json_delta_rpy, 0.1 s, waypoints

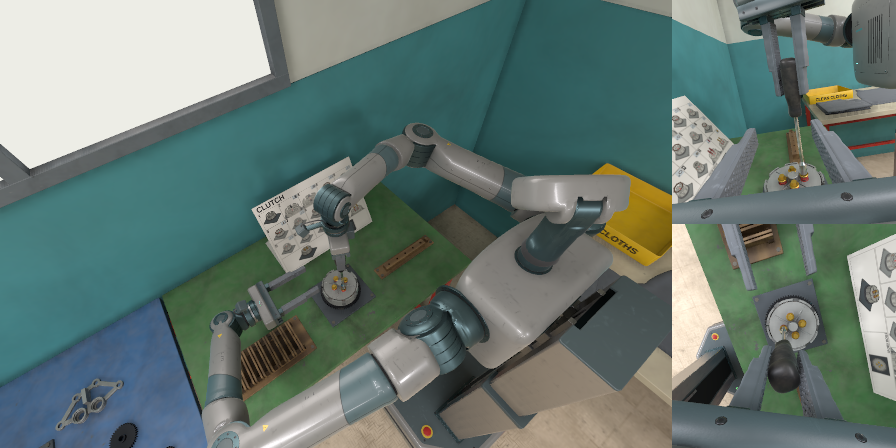R 405 246 274, 0 0 -100, 90 -43 0, 33. L 430 348 231, -5 -100 -3, -100 5 0, 70. Base. Camera -1 473 1065, 53 -30 -80, -57 -82 -8

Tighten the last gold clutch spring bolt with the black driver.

{"right": {"position": {"x": 0.4, "y": 0.0, "z": -3.0}, "rotation": {"roll": 0.0, "pitch": 0.0, "yaw": -0.1}, "grip": 0.00}, "left": {"position": {"x": -0.6, "y": 0.2, "z": 0.3}, "rotation": {"roll": 0.0, "pitch": 0.1, "yaw": -0.3}}, "base": {"forward": 0.6, "left": -0.3, "turn_left": 0.0}}
